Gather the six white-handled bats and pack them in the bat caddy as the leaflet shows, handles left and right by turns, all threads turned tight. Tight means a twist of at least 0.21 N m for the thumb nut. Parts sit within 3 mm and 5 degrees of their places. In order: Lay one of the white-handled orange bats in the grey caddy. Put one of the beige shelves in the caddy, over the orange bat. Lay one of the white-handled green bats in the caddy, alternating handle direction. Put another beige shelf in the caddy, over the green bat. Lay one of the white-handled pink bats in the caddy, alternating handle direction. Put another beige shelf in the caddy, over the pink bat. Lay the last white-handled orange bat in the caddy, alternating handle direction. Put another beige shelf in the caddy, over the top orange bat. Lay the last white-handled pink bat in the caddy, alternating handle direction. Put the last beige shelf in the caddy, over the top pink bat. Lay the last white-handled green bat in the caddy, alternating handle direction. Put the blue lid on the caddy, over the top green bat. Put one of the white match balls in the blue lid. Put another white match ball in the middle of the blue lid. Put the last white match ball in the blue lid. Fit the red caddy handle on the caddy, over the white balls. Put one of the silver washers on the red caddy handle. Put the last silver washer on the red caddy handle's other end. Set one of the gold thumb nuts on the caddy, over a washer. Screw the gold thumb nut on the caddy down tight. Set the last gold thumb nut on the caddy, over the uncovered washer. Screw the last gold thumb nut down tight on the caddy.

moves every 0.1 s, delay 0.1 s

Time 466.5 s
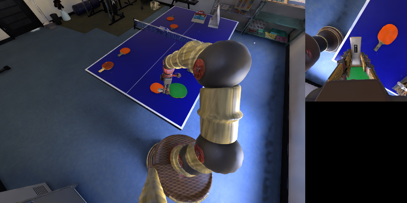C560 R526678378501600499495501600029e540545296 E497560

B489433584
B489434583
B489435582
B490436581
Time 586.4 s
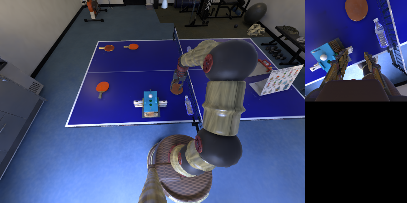C560 R553681386499600500592501462054e549548302 E497560

R555497496500511499500
R554497497500511499500
R554498496500511499500
R554498496500512499500
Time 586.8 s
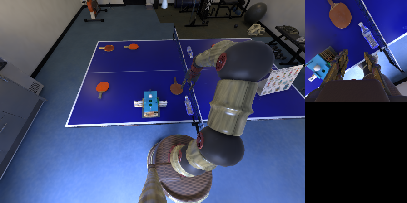C560 R576681385499600500585501447054e557548302 E497560

R554498497500512499500
R554497497500511499500
R554497496500511499500
R553497496500512498500
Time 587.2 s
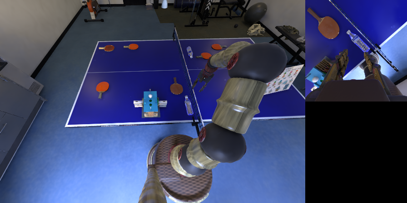C560 R599680384499600500574501433054e567550303 E497560

R553498497500512498500
R552498497500511499500
R552497496500511499500
R553497496500511499500
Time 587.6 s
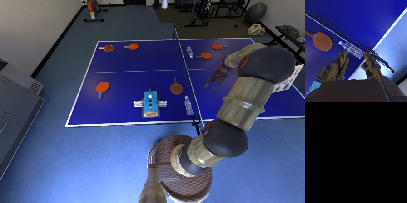C560 R622680383499600500561501421054e577554304 E497560

R552497496500511499500
R552497496500512499500
R552496496500512499500
R552497496500511499500
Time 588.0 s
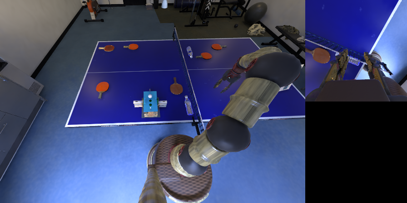C560 R645679381499600500547500412054e588559306 E497560

R552497497500511498500
R548498496500511499500
R541497497500509499500
R531497497500507499500
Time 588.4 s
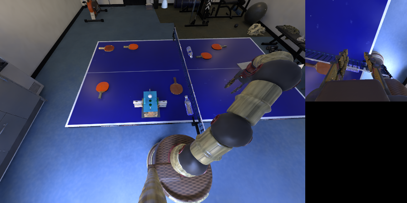C560 R667679380499600500531500405054e600567308 E497560

R521497498501505499500
R510498498
R503497498
R499498499500500499500
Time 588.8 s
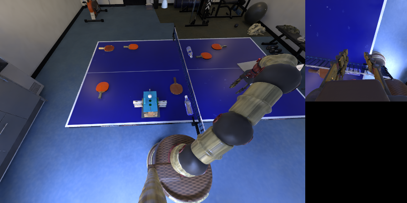C560 R675679380499600500526500403054e605571309 E497560

R499498499
hold
hold
hold
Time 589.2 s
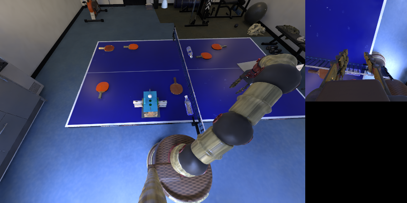C560 R675679380500600500526500403054e606571309 E497560

R497498499
R496498499
hold
hold
hold
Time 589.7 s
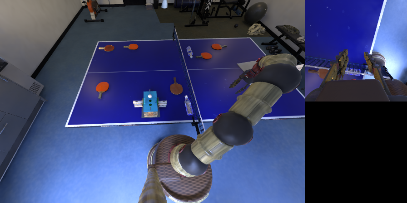C560 R675679380500600500526500403054e605571309 E497560

B497499500
B488495499
B476489498
B466484497
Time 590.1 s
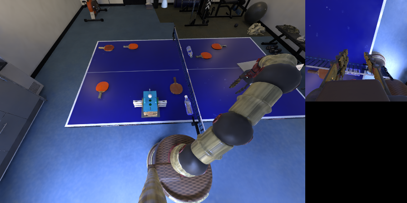C561 R675679379500600500526500403054e606571307 E497560

B461481497
B462482497
B468485497
B479490498
